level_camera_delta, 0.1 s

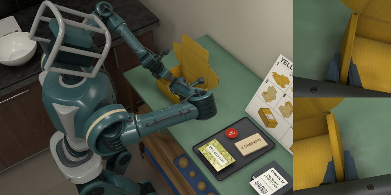R 119 1217 1042, 43 86 29, 56 0 -83, 10. L 0 1214 1214, 45 84 30, 56 0 -83, 11. Base. Camera 1243, -7 74 66, 100 10 0

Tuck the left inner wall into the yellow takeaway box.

R499503501500499499499 L500520501499500501499 B500500500
